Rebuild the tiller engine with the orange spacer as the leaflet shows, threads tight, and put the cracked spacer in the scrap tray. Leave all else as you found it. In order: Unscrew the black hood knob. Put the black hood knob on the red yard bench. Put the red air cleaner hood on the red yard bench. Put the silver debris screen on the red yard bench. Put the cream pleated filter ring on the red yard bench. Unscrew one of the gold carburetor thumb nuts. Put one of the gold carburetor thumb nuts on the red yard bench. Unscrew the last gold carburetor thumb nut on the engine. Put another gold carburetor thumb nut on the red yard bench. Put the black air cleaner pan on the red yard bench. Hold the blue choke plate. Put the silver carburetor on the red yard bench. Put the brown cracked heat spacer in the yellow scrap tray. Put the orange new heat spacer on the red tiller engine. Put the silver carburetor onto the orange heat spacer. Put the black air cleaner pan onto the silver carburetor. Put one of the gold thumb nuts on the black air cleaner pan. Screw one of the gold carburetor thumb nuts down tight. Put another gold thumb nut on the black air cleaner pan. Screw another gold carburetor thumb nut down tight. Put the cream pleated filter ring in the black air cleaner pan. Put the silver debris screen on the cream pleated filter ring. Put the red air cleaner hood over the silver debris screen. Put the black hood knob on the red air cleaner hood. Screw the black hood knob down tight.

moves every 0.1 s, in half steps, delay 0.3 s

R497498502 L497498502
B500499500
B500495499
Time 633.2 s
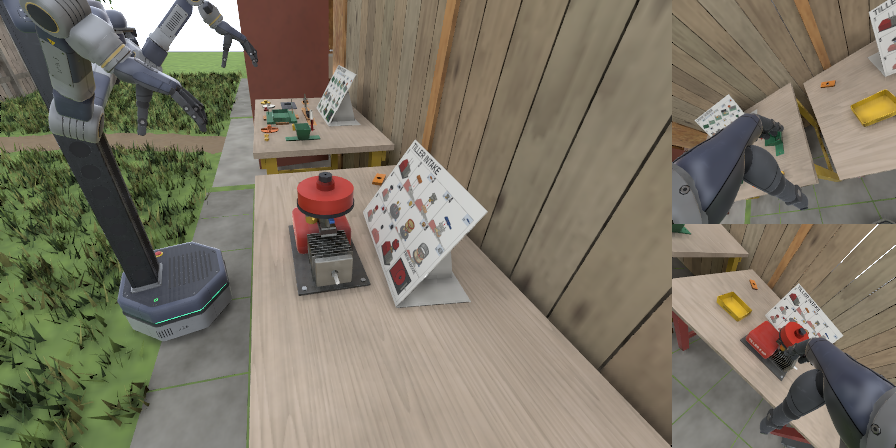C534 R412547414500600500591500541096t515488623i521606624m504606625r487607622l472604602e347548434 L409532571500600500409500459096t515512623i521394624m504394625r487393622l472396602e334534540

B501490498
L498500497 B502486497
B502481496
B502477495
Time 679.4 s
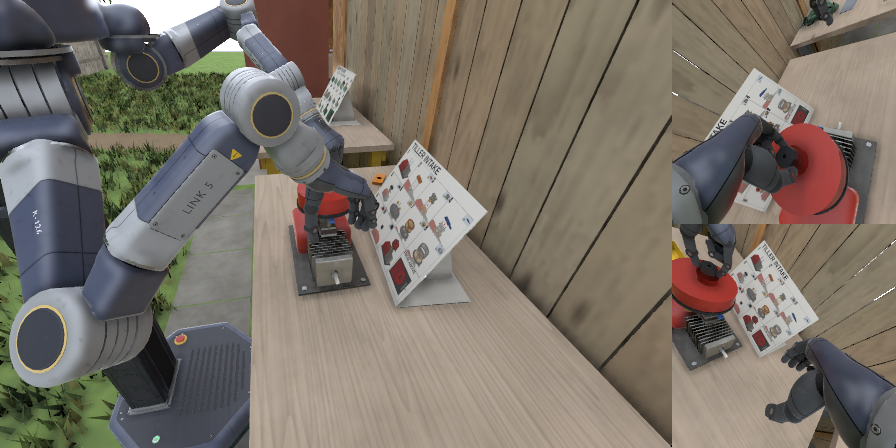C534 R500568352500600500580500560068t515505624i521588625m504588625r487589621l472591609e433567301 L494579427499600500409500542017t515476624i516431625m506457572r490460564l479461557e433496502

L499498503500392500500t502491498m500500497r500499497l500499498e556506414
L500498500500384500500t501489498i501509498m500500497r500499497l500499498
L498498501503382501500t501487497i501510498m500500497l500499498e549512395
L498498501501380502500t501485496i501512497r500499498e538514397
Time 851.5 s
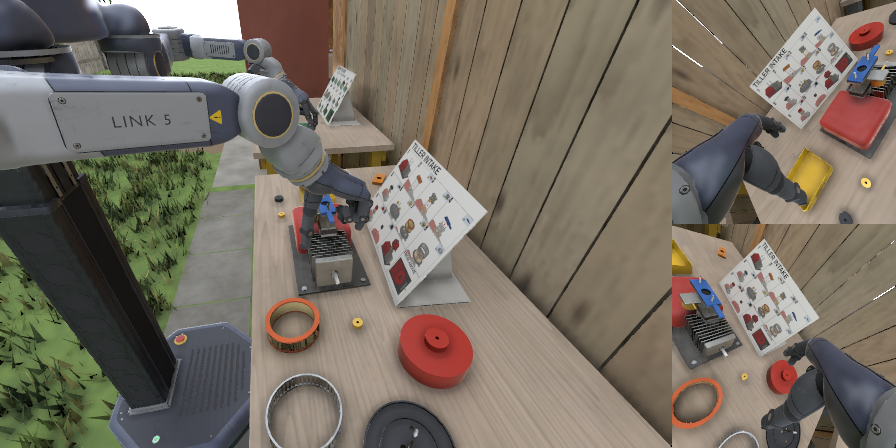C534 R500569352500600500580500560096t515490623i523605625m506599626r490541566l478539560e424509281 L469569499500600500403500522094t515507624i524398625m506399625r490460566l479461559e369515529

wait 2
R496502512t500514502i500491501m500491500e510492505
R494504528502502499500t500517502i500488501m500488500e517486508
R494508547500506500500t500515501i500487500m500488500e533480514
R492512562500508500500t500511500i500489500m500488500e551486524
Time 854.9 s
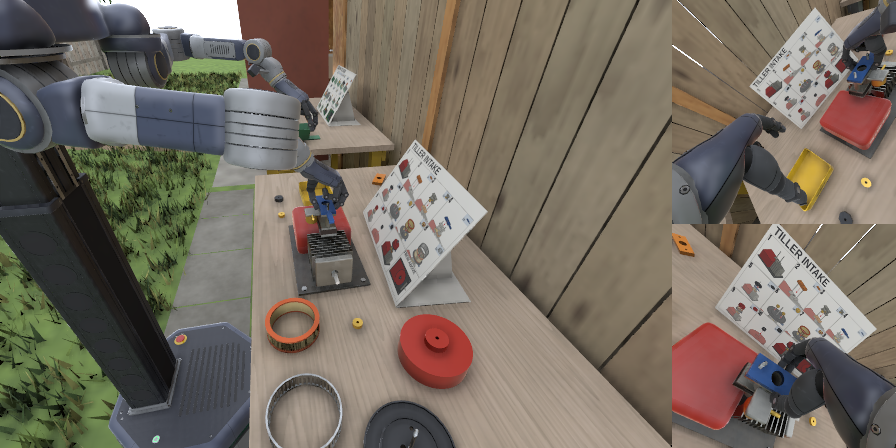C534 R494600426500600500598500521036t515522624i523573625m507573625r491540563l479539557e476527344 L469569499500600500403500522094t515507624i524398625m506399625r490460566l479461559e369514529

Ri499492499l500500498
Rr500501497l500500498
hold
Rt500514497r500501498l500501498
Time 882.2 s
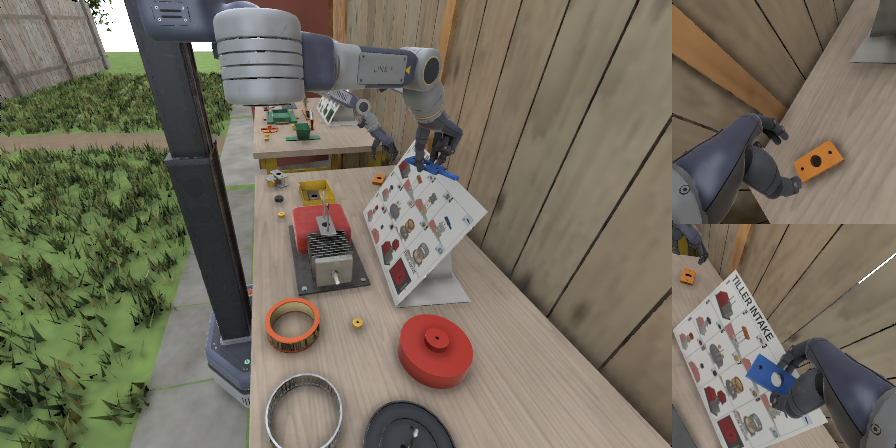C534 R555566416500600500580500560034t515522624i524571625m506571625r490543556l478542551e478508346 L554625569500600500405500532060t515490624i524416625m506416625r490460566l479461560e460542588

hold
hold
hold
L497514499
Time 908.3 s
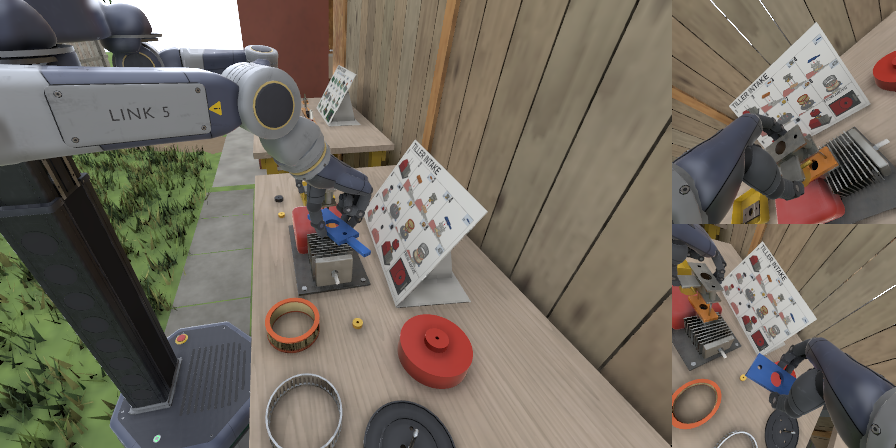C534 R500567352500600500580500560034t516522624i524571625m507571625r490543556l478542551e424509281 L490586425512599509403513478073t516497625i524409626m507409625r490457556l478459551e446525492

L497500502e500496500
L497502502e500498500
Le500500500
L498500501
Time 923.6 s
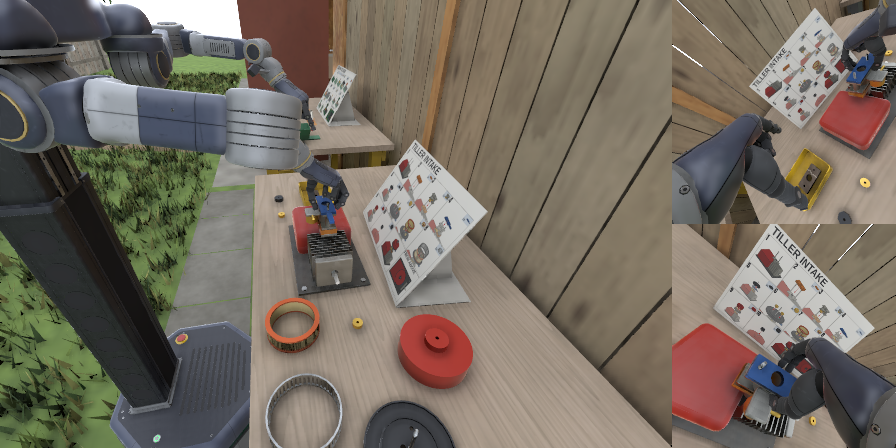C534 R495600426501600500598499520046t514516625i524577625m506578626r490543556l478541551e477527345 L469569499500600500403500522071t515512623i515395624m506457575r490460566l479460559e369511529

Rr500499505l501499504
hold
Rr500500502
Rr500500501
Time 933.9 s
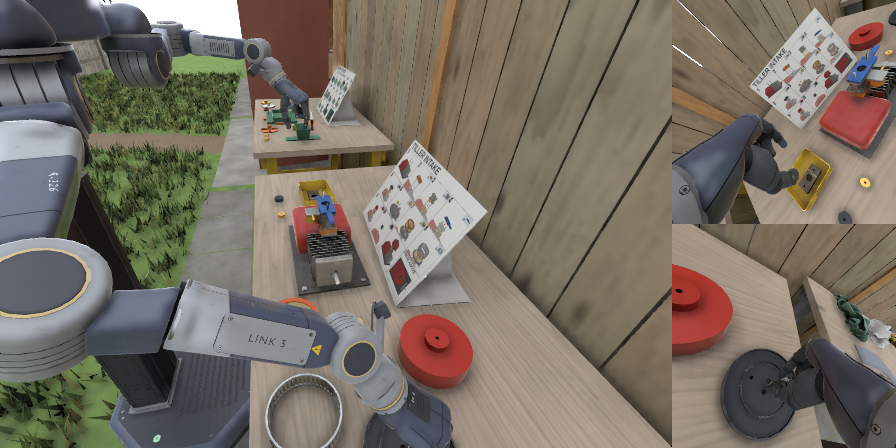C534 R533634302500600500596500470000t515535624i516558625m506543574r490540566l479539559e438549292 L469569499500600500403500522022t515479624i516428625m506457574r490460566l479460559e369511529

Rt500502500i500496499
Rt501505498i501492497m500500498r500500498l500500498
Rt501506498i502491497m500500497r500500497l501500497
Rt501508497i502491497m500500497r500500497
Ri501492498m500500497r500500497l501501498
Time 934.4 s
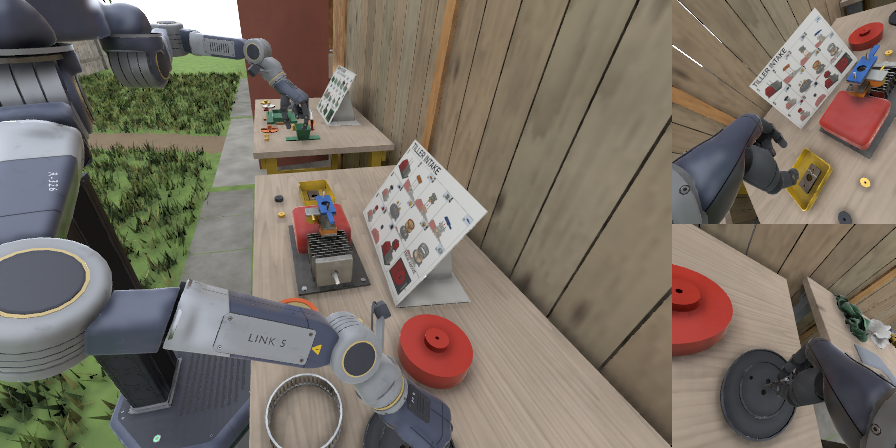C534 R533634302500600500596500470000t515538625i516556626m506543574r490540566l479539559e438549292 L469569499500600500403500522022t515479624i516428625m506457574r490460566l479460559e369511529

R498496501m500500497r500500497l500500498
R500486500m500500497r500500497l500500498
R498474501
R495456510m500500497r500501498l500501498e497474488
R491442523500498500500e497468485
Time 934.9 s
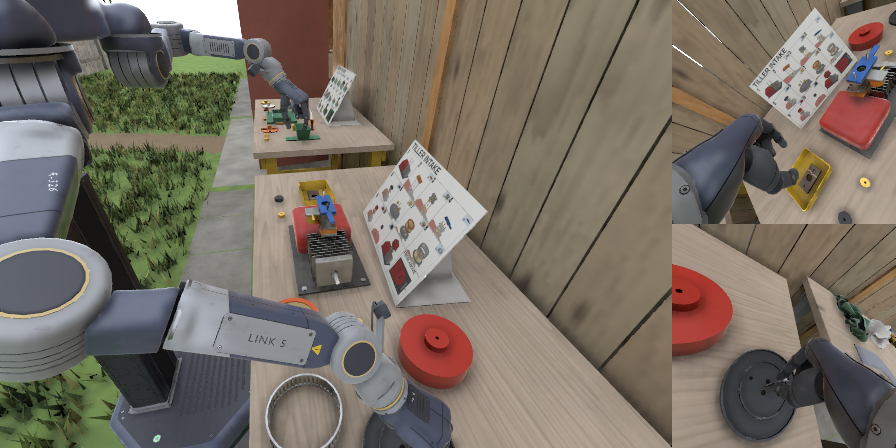C534 R533634302500600500596500470000t515538624i517554626m506543569r490540561l479540556e438549292 L469569499500600500403500522022t515479624i516428625m506457574r490460566l479460559e369511529

R485432540500496500500e494464483
R480430561500494500500m500501499r500501499l500501499e496466486
R475434576500492500500e499470491
R471442585501490502500e505476497
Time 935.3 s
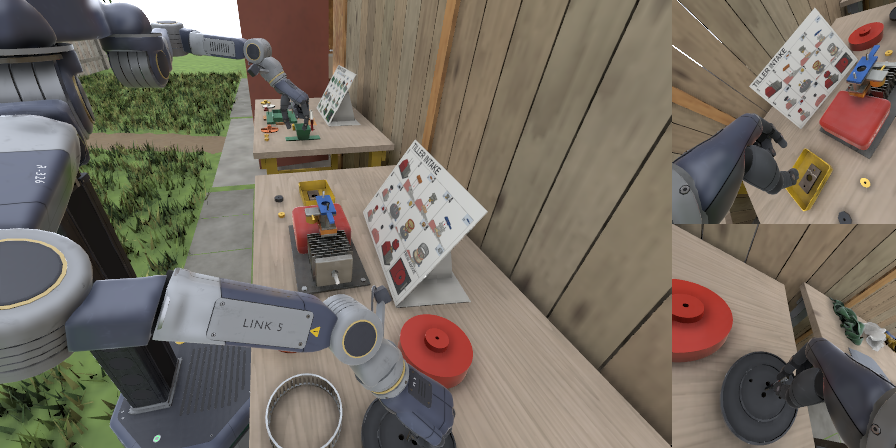C534 R532625304500600499596500471000t515538624i516554626m506544566r490541559l479540553e437544290 L469569499500600500403500522022t515479624i516428625m506457574r490460566l479460559e369511529

R470448590501490502500e510480501
R470450590500488500500e518480505
R470450590500488500500e522480508
R470450590501488502500e526482512
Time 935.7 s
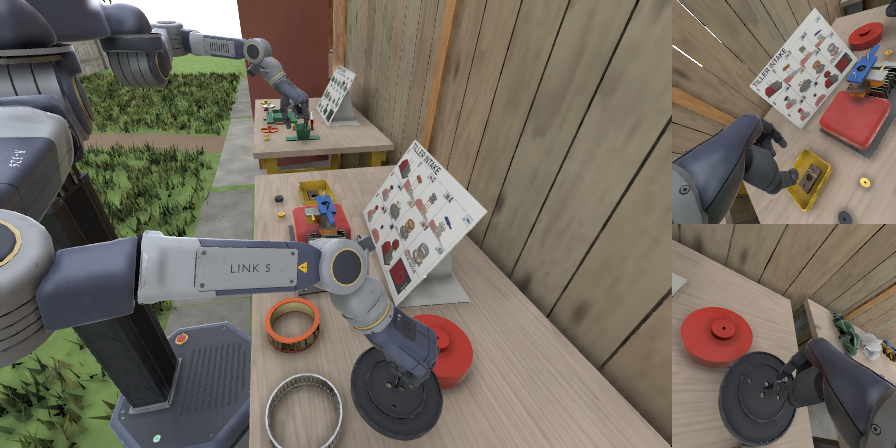C534 R527611320500600499597500476000t515538624i516554626m506544565r490542558l478541552e436537287 L469569499500600500403500522022t515479624i516428625m506457574r490460566l479460559e369511529

R469452592501486502500e532482517 L497498499
R470452590501486502500e532482517
R470452590500486500500e540480525
R470452590500488500500e544476528
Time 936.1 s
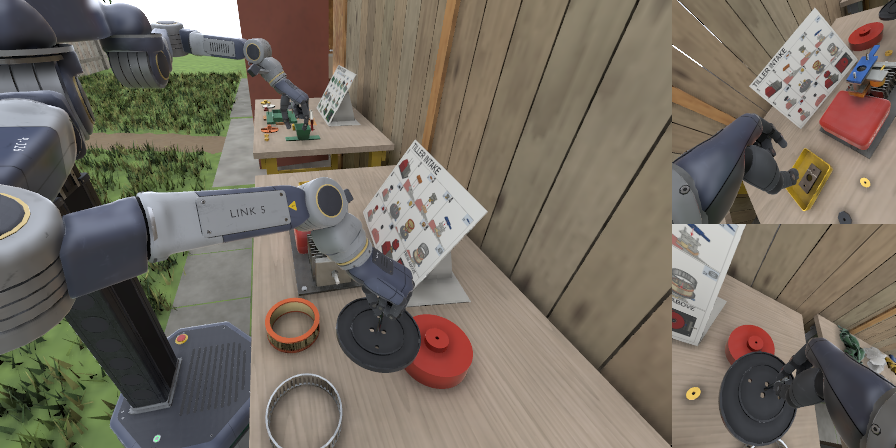C534 R521601340500600499599500485000t515538624i516554626m506544565r490542558l478541552e440533288 L469569499500600500403500522022t515479624i516428625m506457574r490460566l479460559e369511529

R470452590501488502500e546482535
R470450590501486502500e547480539
R469452589500486500500e548478545
R467454590500486500500e549478550
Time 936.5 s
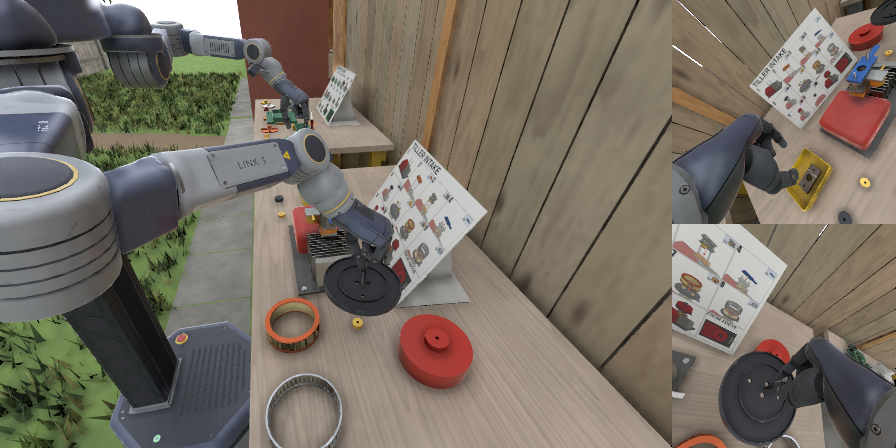C534 R515590360500600499600500495000t515538624i516554626m506544565r490542558l478541552e448528293 L469569499500600500403500522022t515479624i516428625m506457574r490460566l479460559e369511529

R469456592500488500500e550480556
R470460593500488500500e550480567
R467470597500488500500e548486574
R467482597500490500500e545492578
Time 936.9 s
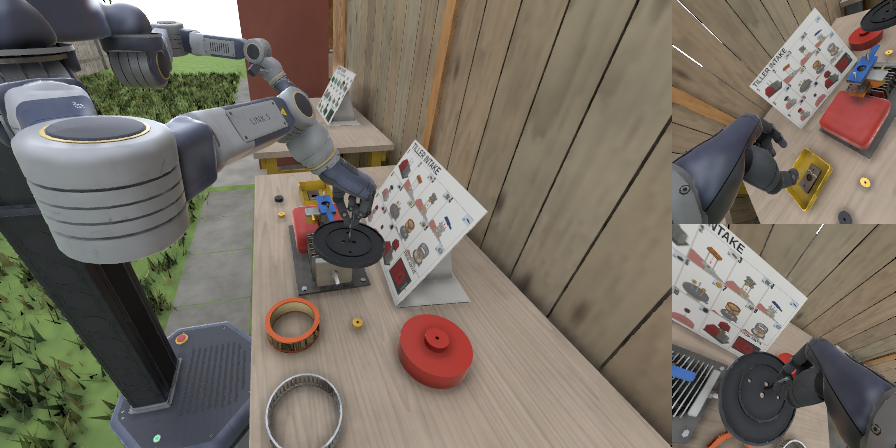C534 R508580381500600500600500506000t515538624i516554626m506544565r490542558l478541552e459524303 L469569499500600500403500522022t515479624i516428625m506457574r490460566l479460559e369511529

R467492597501490502500e541500586
R470496593503492501500e533500588
R472502582502494499500e526504581
R475506568500494500500e518504569
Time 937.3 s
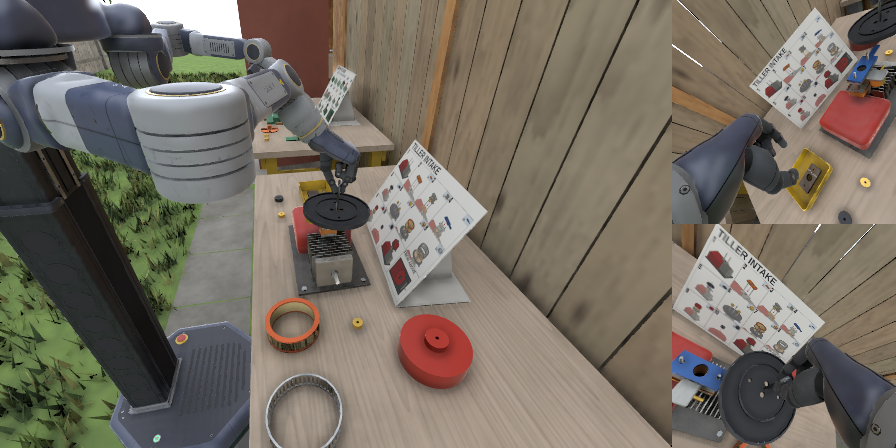C534 R502574402500600499599500514000t515538624i516554626m506544565r490542558l478541552e469521319 L469569499500600500403500522022t515479624i516428625m506457574r490460566l479460559e369511529

R480510553e511506555
R484516539502498499500e507510543
R491516523502498499500
R495514508
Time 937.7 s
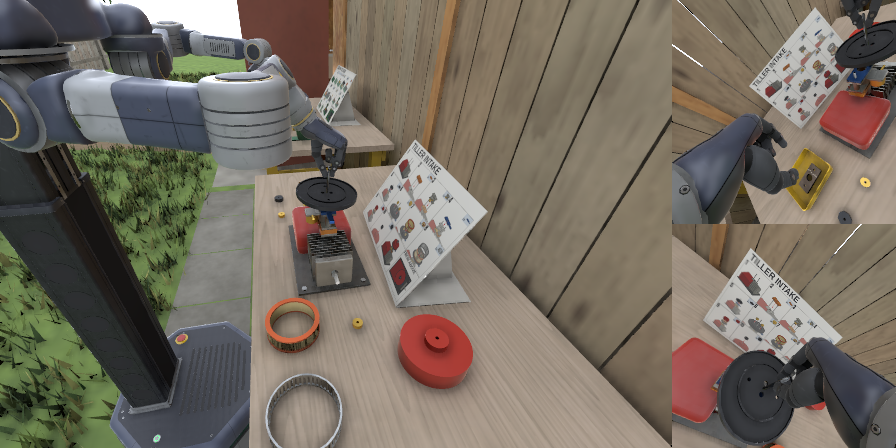C534 R496574421500600500598501520000t515538624i516554626m506544565r490542558l478541552e475521337 L469569499500600500403500522022t515479624i516428625m506457574r490460566l479460559e369511529

R497510499
hold
hold
hold
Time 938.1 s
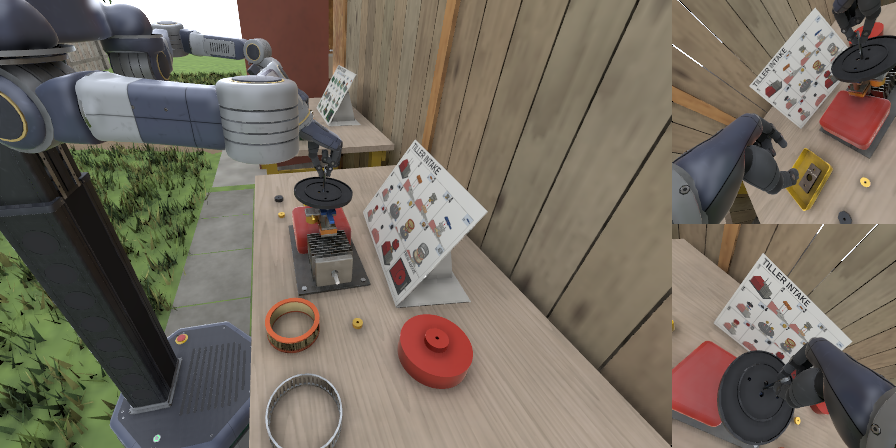C534 R494578427500600500598500521000t515538624i516554626m506544565r490542558l478541552e476523343 L469569499500600500403500522022t515479624i516428625m506457574r490460566l479460559e369511529

hold
hold
R500498496
hold
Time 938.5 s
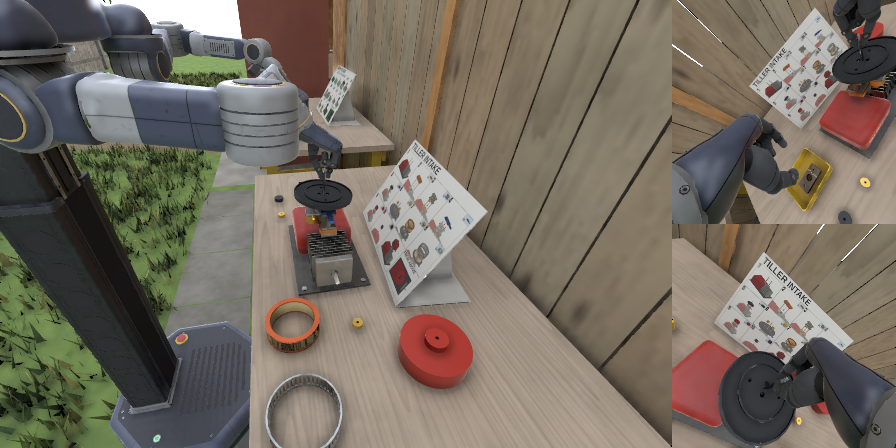C534 R494579427500600500598500521000t515538624i516554626m506544565r490542558l478541552e476523343 L469569499500600500403500522022t515479624i516428625m506457574r490460566l479460559e369511529

hold
R498498497
hold
hold
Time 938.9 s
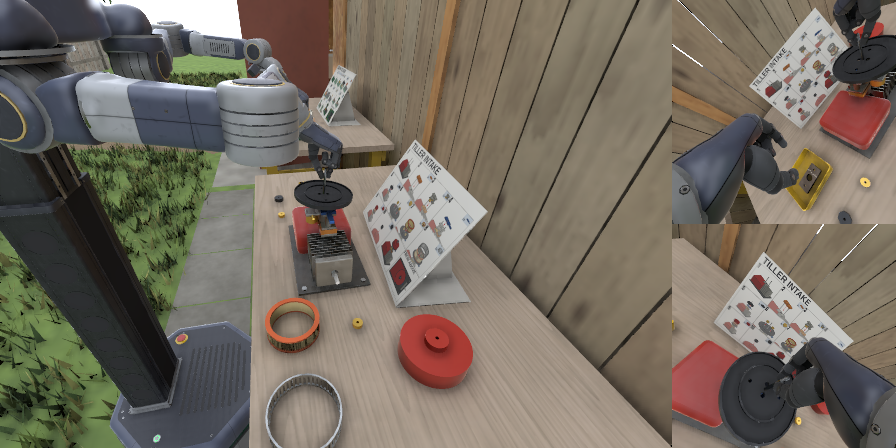C534 R494579427500600500598500521000t515538624i516554626m506544565r490542558l478541552e476523342 L469569499500600500403500522022t515479624i516428625m506457574r490460566l479460559e369511529

R502498499500502500500
R506498501
R504504502500502500500
R500510500
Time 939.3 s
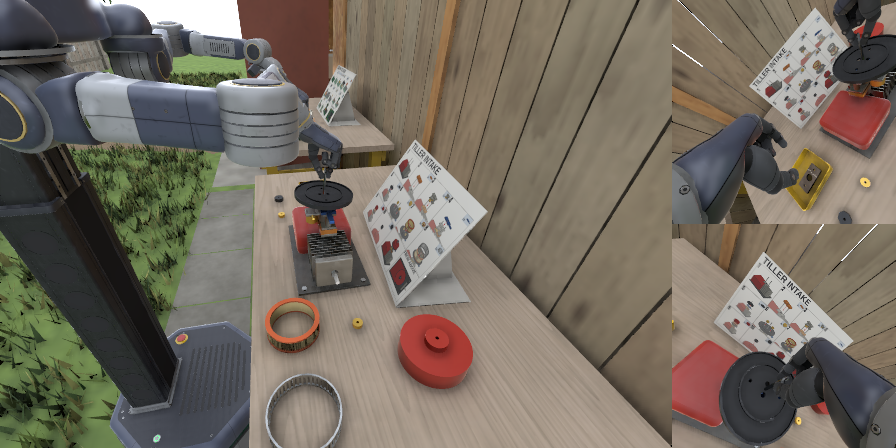C534 R494579427500600500598500521000t515538624i516554626m506544565r490542558l478541552e476524342 L469569499500600500403500522022t515479624i516428625m506457574r490460566l479460559e369511529

R499508498
R499504498
R498502497
Rt500507498i501491497r499501499
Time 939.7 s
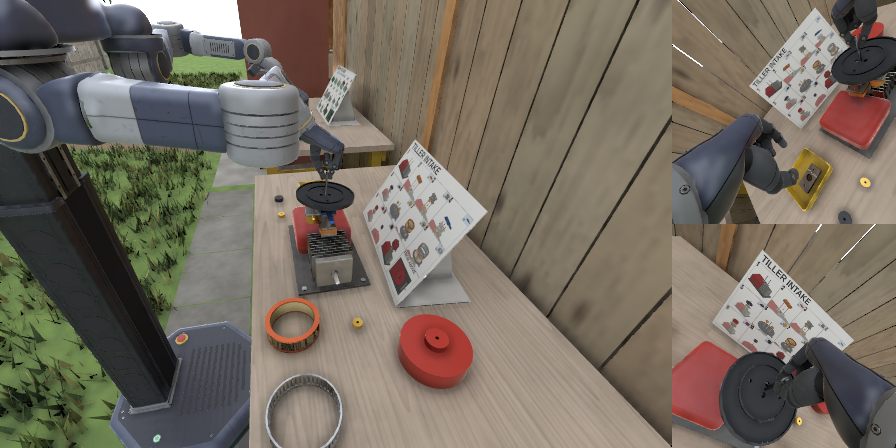C534 R495580428500600500598500519000t515538624i516554626m506544565r490542558l478541552e477524343 L469569499500600500403500522022t515479624i516428625m506457574r490460566l479460559e369511529

hold
hold
R500492496
R500486496
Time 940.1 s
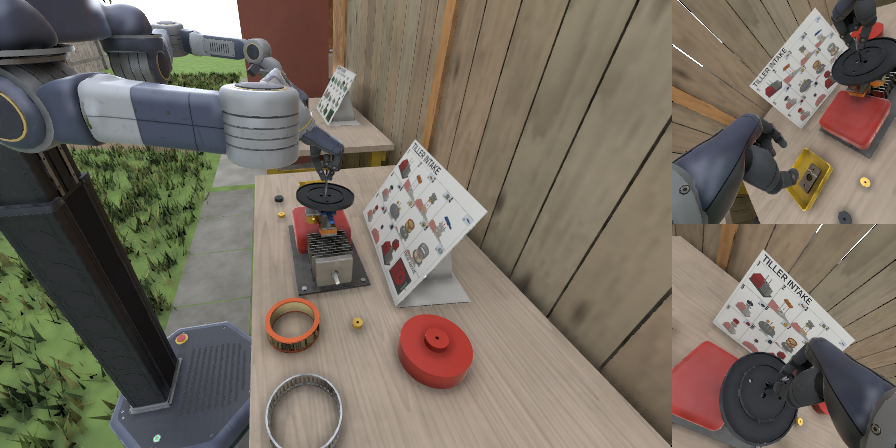C534 R495580428500600500598500520000t515538624i516554626m506544565r490542558l478541552e477525344 L468569499500600500403500522022t515479624i516428625m506457574r490460566l479460559e369511529

R498488497
R497492499
hold
hold
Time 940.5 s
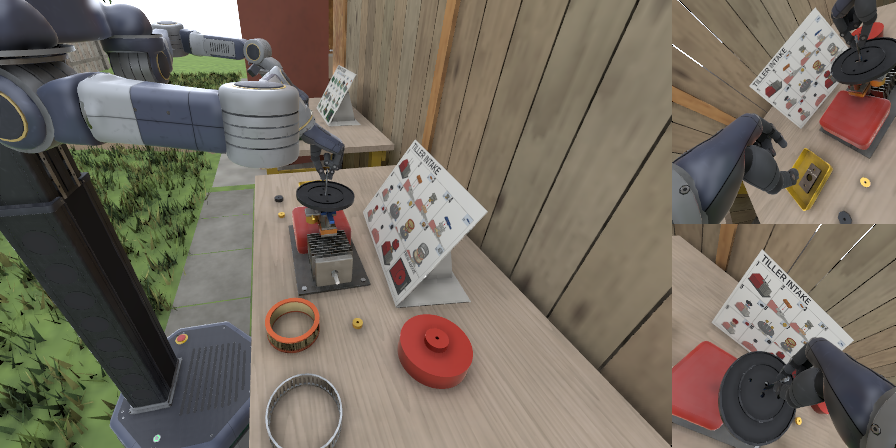C534 R495579428500600500598500519000t515537624i516554626m506544565r490542557l478542552e477524343 L469569499500600500403500522022t515479624i516428625m506457574r490460566l479460559e369511529

hold
hold
R499498498
R497500499500502500500
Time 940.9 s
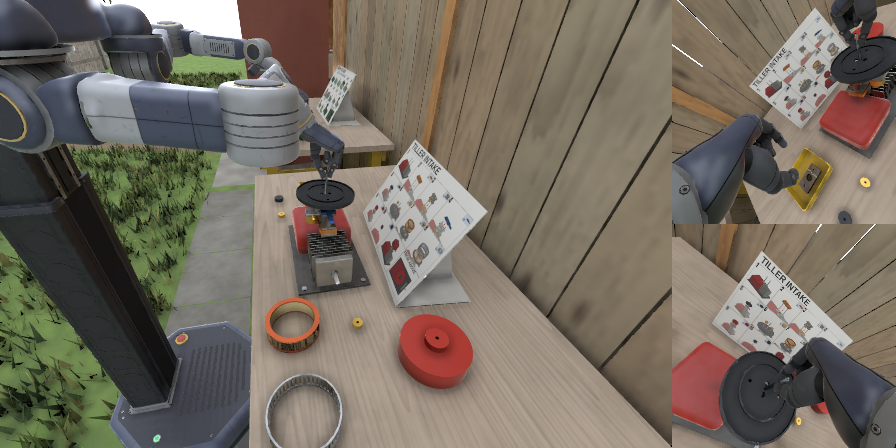C534 R495579428500600500598500519000t515537624i516553626m506544565r490542557l478542552e477524343 L469569499500600500403500522022t515479624i516428625m506457574r490460566l479460559e369511529

R497506499
R499512498
R499508498
R499504498e500498500
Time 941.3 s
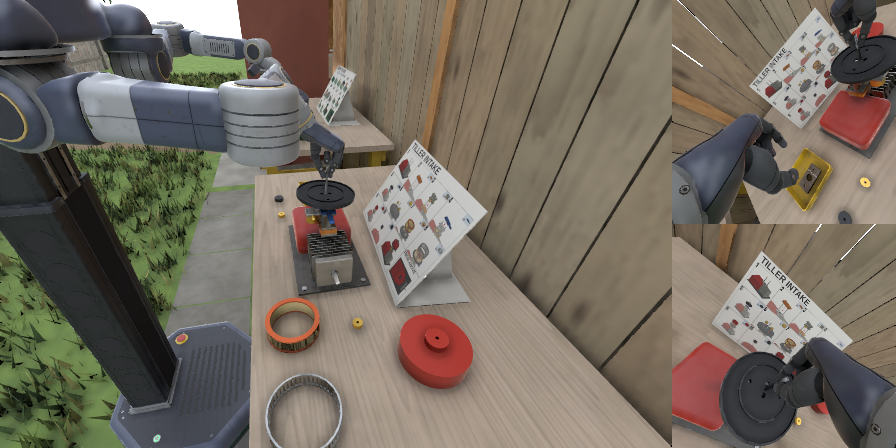C534 R495579428500600500598500519000t515537624i516553626m506544565r490542557l478542552e477524344 L469569499500600500403500522022t515479624i516428625m506457574r490460566l479460559e369511529

Re500496500
R498498497
hold
hold
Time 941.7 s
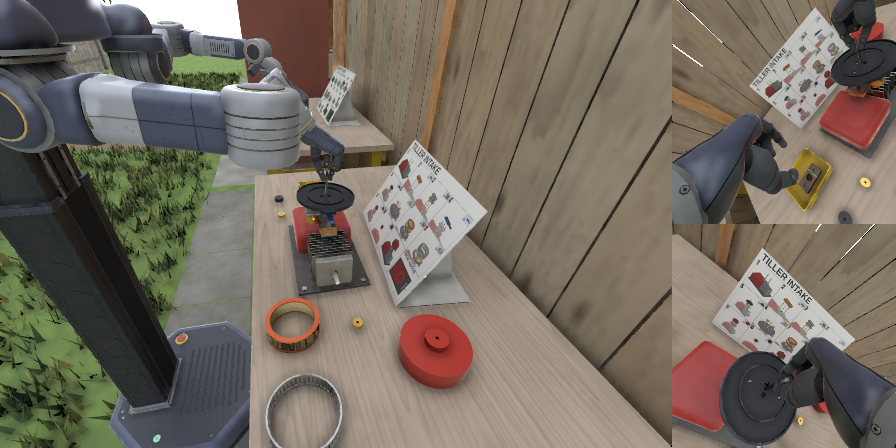C534 R495581428500600500598501519000t515537624i516553626m506544565r490542557l478542552e477525344 L469569499500600500403500522022t515479624i516428625m506457574r490460566l479460559e369511529

R498506497
R498516497
R499516498
R499512498t501506498i501494498
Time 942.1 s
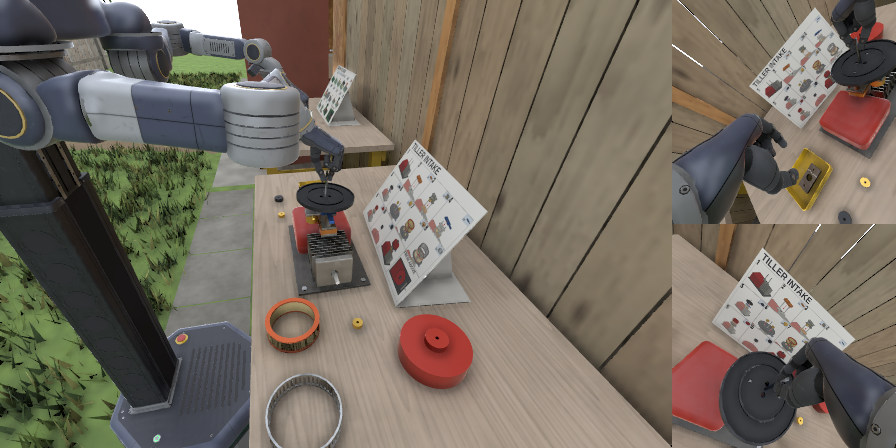C534 R495581428500600500598500519000t515537624i516553626m506544565r490542557l478542552e477525344 L469569499500600500403500522022t515479624i516428625m506457574r490460566l479460559e369511529

R499508498t500502499i500498499
Rt500499500i500501500
R498500497t500498500i500502500
Rt500497500i499503500
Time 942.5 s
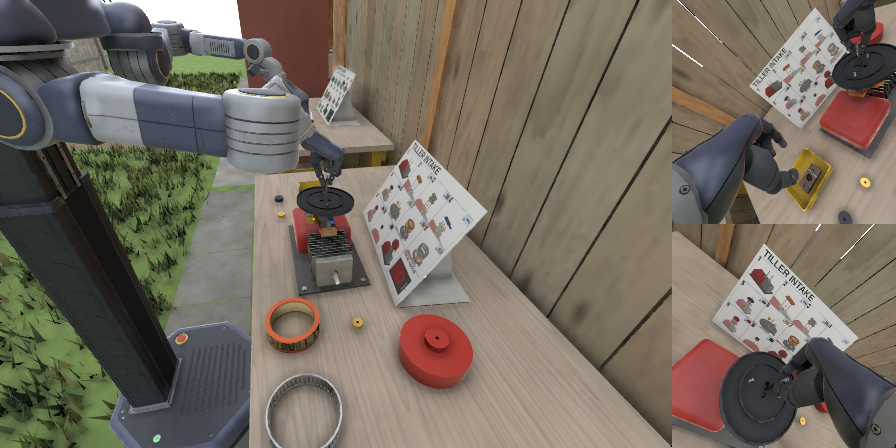C534 R495584428500600500598501519000t515537624i516554626m506544565r490542557l478542552e476527344 L469569499500600500403500522022t515479624i516428625m506457574r490460566l479460559e369511529

Rt500496500i499505500
Rt501491500i499511500m500499503r500499504l500499502
Ri499509500m500499505l501498505
Rt500497500m500500504
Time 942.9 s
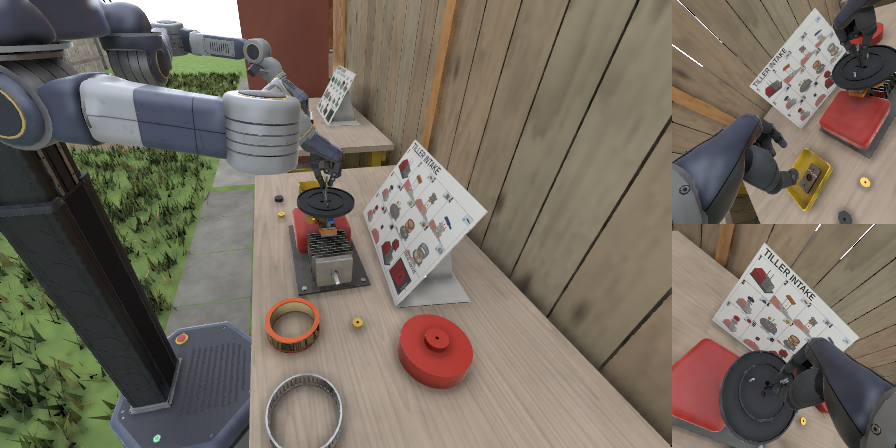C534 R495585428500600500598500519001t514534624i516555626m506544565r490542557l478542552e476527344 L468569499500600500403500522022t515479624i516428625m506457574r490460566l479460559e369511529

Ri500503500m500501504r500500502l500500503
Rt500501500m500501503r500500502l500500502
Rm500500502r500500502
Rm500500502r500500502l500500501
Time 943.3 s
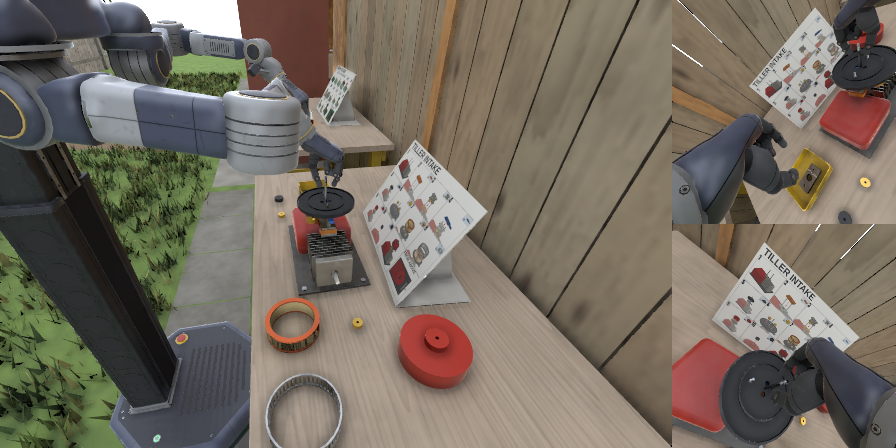C534 R495585428500600500598500519013t515526624i515565626m506544569r490541561l479540556e476527344 L469569499500600500403500522022t515479624i516428625m506457574r490460566l479460559e369511529

R499496498t500497500i499503500r500500502l500500501
R499486498t500494500i499505500m500500502
R498472497t500495500i500505500r500499501e501484502
R498456497m500499501r500499501e502474499
R500446496e502470499
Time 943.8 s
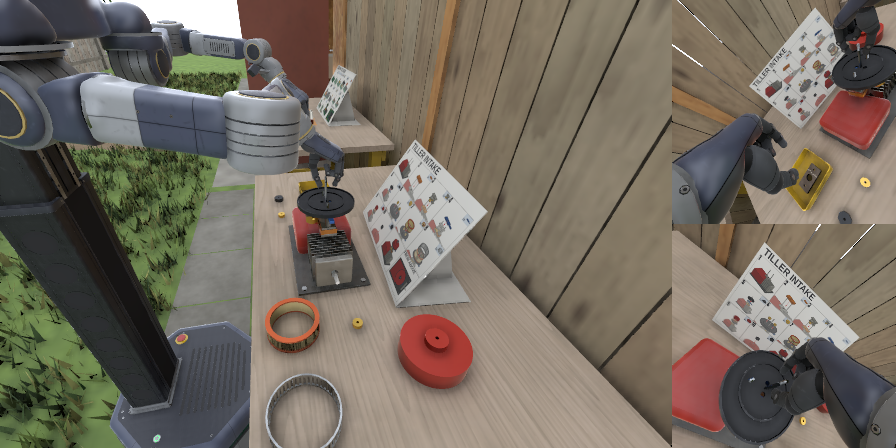C534 R495585428500600500598500519014t515526624i515568626m507544573r490541564l478540559e476527344 L469569499500600500403500522022t515479624i516428625m506457574r490460566l479460559e369511529

R502450484
R507462467
R514480444
R521498422e484498423
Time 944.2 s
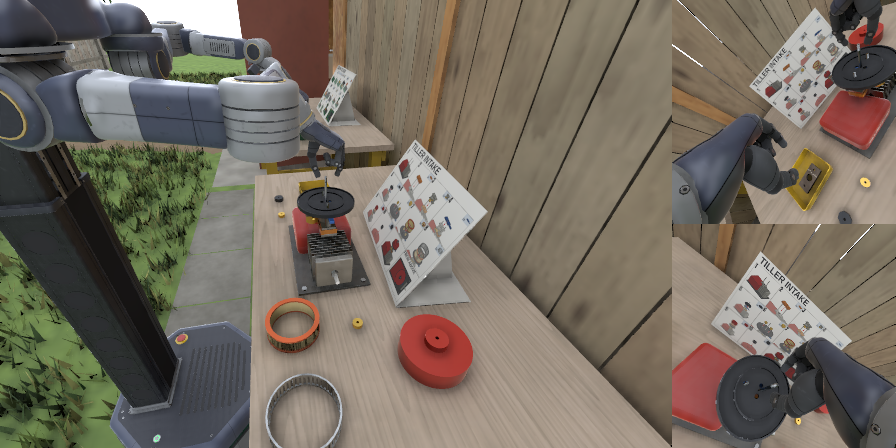C534 R496576428500600500598500519021t515522624i515573626m507543574r490540566l478540559e477522344 L469569499500600500403500522022t515479624i516428625m506457574r490460566l479460559e369511529

R525520413e476506415
R525540410e468520413
R525558413500498500500e464532418
R524568418e462538429
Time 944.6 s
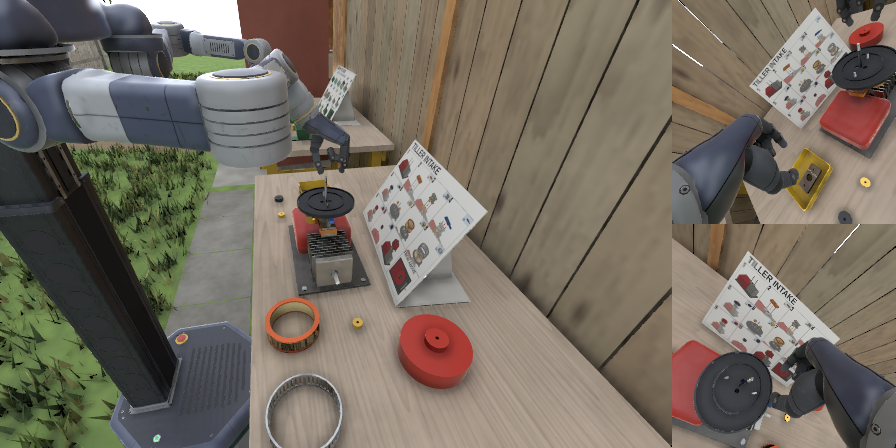C534 R499572417500600500598500519021t515522624i515573626m507543574r490540566l478540559e474520332 L469569499500600500403500522022t515479624i516428625m506457574r490460566l479460559e369511529

R521576425e462540441
R519578430e462538448
R517584434e462540456
R516588440e465540463
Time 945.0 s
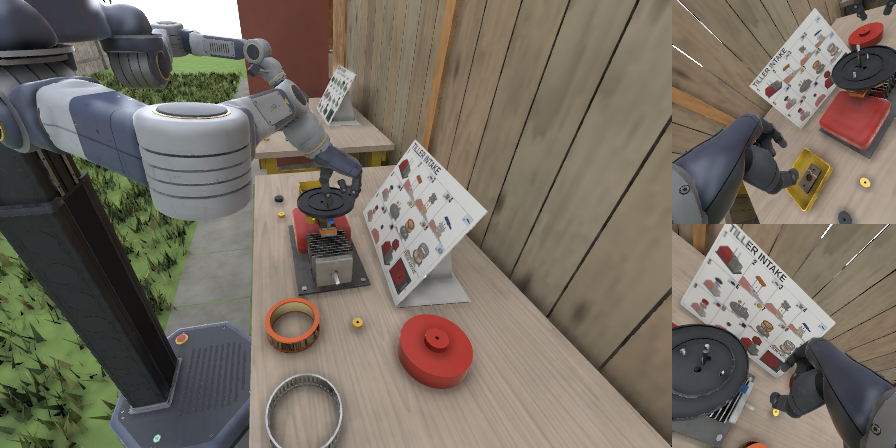C534 R505584398500600500598500519021t515522624i515573626m507543574r490540566l478540559e467526314 L469569499500600500403500522022t515479624i516428625m506457574r490460566l479460559e369511529

R514590444e468540473
R515590445499498498500
R514588448
R514586451
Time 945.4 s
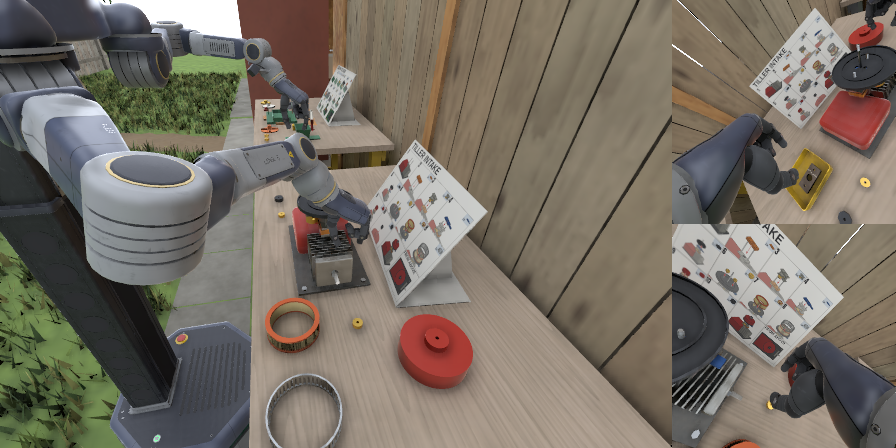C534 R509602384500600500598500520021t515522624i515573626m507543574r490540566l478540559e458535304 L469569499500600500403500522022t515479624i516428625m506457574r490460566l479460559e369511529

R511578457e481532496
R509566463
R508554471
R505544478
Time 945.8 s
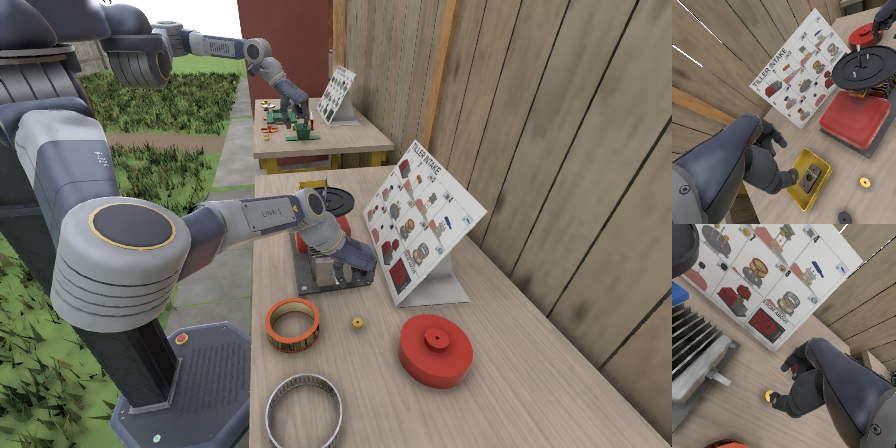C534 R512622372500600499598500521021t515522624i515573626m507543574r490540566l478540559e452544301 L469569499500600500403500522022t515479624i516428625m506457574r490460566l479460559e369511529

R502530484
R499518491
R499510498
R499504498
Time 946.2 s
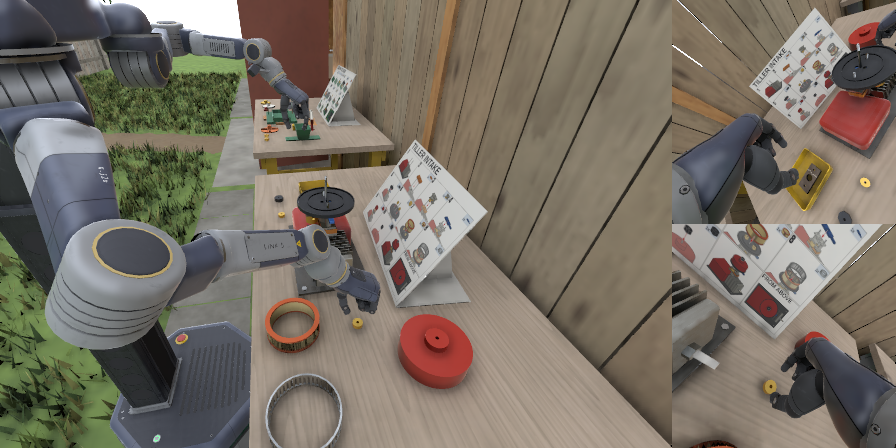C534 R514635366500600500598500521021t515522624i515573626m507543574r490540566l478540559e449550301 L469569499500600500403500522022t515479624i516428625m506457574r490460566l479460559e369511529

hold
hold
hold
hold
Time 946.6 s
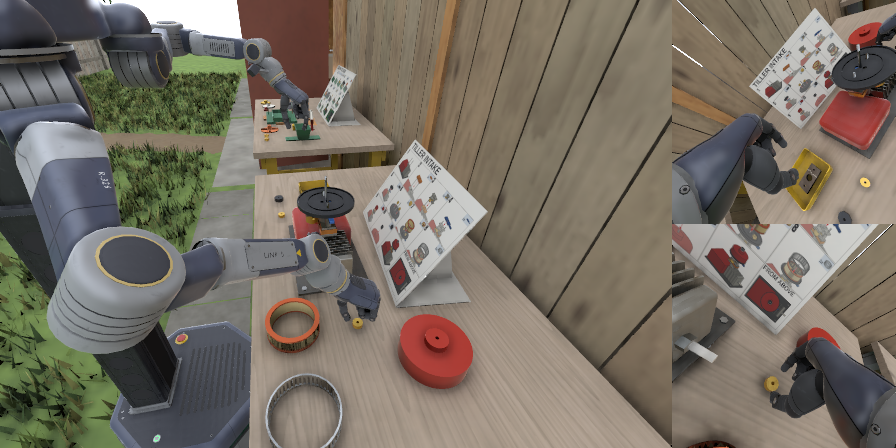C534 R515638365500600500598500520021t515522624i515573626m507543574r490540566l478540559e448552301 L469569499500600500403500522022t515479624i516428625m506457574r490460566l479460559e369511529

hold
R499500503
hold
hold
R499498498
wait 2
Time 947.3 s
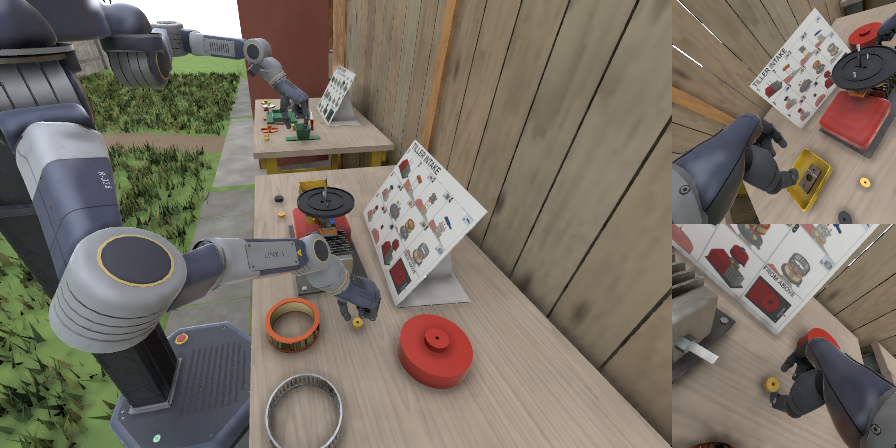C534 R515638365500600499598500520021t515522624i515573626m507543574r490540566l478540559e448552302 L469569499500600500403500522022t515479624i516428625m506457574r490460566l479460559e369511529

R497508499
R497518499
R497524499
R499526498
R499522498e503508508
R497516499t501505500i500494500
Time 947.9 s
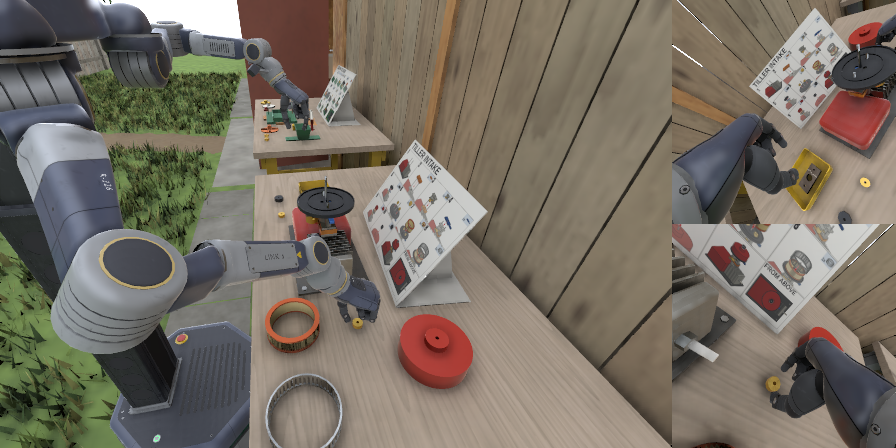C534 R515640365500600499598500520021t515522624i515573626m507543574r490540566l478540559e448553302 L469569499500600500403500522022t515479624i516428625m506457574r490460566l479460559e369511529

R497508499t500506500
Ri500493500
R499500498t500505500i500493500
Rt500504500
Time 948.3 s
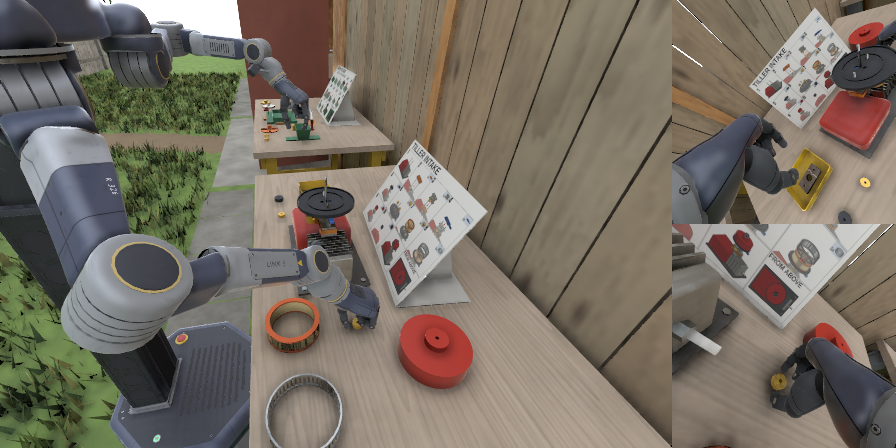C534 R515645365500600499598500521019t515523624i515571626m507543574r490540566l478540559e448556304 L469569499500600500403500522022t515479624i516428625m506457574r490460566l479460559e369511529

Rt500501500i500497499
Rt500506498i501491497m500500499r500500499
R499498498t501512496i502486495m500500497r500500497l501500497
R497486499t501516495i502484495
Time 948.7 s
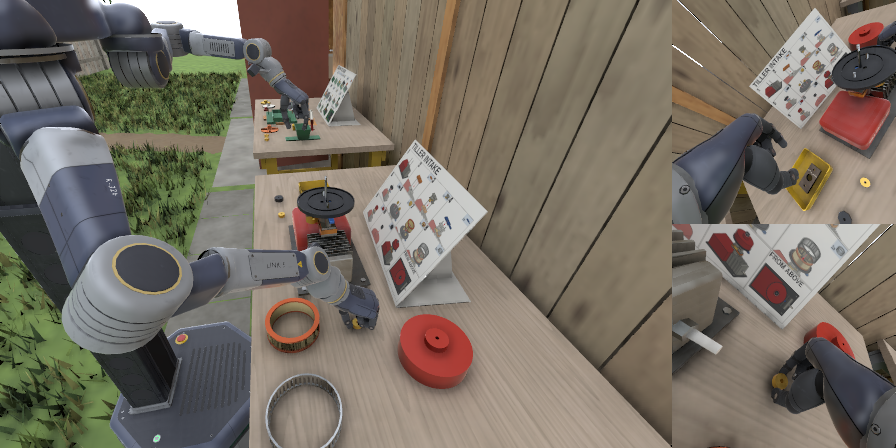C534 R515646365500600500598500520010t515528625i515565626m507543574r490540566l478540559e447556304 L469569499500600500403500522022t515479624i516428625m506457574r490460566l479460559e369511529

R498472501502498499500t502517495i503484495m500500497r500500497
R495454508502496499500m500500497r500500497l501501498
R492438517501494502500m500500497l501501498
R489422531498486501500i502484494m500500497r500500497l500500498e525442491
